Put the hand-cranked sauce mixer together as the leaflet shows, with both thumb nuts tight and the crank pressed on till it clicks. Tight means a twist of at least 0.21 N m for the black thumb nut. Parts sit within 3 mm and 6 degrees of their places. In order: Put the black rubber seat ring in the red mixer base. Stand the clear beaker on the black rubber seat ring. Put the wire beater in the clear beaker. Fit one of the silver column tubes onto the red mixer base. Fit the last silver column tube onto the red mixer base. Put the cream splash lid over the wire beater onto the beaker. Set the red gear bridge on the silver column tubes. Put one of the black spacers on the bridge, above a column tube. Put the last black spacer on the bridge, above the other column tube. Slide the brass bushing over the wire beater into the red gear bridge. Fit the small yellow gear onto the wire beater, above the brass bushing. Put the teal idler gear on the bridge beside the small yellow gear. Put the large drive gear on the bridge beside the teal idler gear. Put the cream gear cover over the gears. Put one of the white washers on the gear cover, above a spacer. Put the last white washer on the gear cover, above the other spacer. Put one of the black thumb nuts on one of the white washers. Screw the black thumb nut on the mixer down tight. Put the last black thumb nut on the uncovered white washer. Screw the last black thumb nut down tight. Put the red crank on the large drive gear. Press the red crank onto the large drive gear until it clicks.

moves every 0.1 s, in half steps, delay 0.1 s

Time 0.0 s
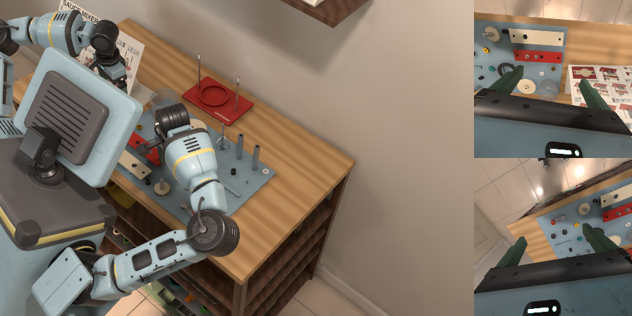C550 R473799476499600500437499577110e500759406 L418803558500600500435500576110e341754559

hold
R500494500e505508505 L500494500e499488494
R500482500e512516513 L500482498e496466486
R498468498502500500500e512512516 L500466498502500498500e495446478
R498454498502500498500e506502517 L500452500e495434475
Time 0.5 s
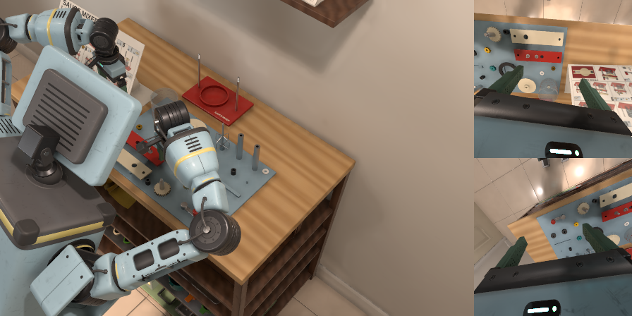C550 R473796476499600500436499577110e502761407 L418800558500600500436500576110e341750558

R498444498e501492520 L498442498e497432474
R498448500e498482512 L498446498e497438478
R500458500500500500500e495478505 L498458500e498446484
R500460500e494476503 L500462500502500500500e498448486
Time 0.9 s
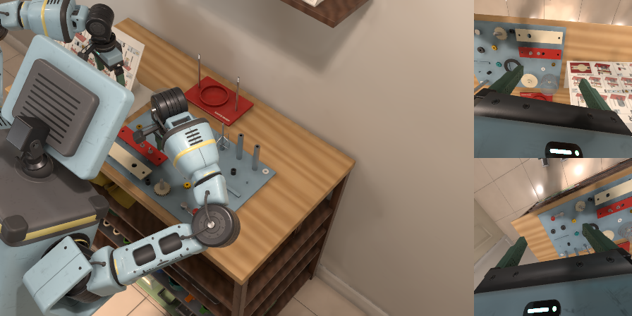C550 R472783476500600501436499577110e502758411 L417787558501600501435500576110e340733552

R500458500502500498500e492470501 L500458500e498444484
R498456498e488468498 L500456498e499442480
R498458498e486468498 L498456498e499446480
R500462500e486472498 L498462500e500450482
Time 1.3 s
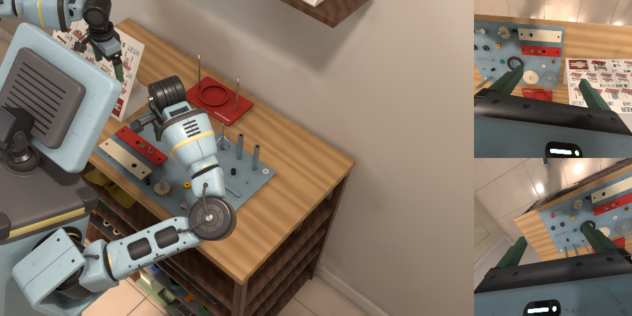C550 R472775476501600502436499577110e500753411 L417778557501600502435499576110e340724549

R502464502e482474498 L500464502e502452482
R502470502498500502500e479476497 L502470502e506454481
R503484504e477482493 L504484501498500500500e512462482
R505502503498500502500e486502500 L505504503496500503500e515484492
